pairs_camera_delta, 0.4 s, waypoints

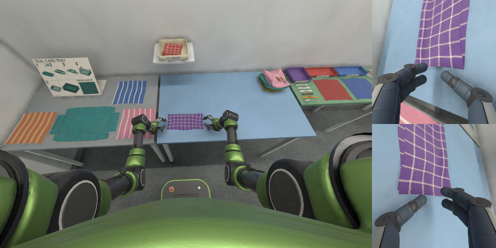R 149 -18 997, -54 -20 81, -4 -96 -26, 23, tips 0 -21 145, 12 19 146, -12 20 147. L -167 -4 1000, 50 -25 83, 2 96 28, 22, tips 0 20 145, 12 -19 147, -12 -19 147. Base. Camera 1673, 0 -48 -88

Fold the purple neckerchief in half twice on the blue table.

R: position x=-1 y=-13 z=-10 rotation rx=-2.7 ry=-1.9 rz=-4.5 grip=+2 thumb thumb_x=+0 thumb_y=-1 thumb_z=+0 index index_x=+0 index_y=+2 index_z=+0 middle middle_x=+0 middle_y=+2 middle_z=+0 | L: position x=-5 y=-12 z=-17 rotation rx=-2.6 ry=-3.0 rz=-5.5 grip=+1 thumb thumb_x=+0 thumb_y=+1 thumb_z=+0 index index_x=+0 index_y=+0 index_z=+0 middle middle_x=+0 middle_y=+0 middle_z=+0 | base forward=+0 left=+0 turn_left=+0.0
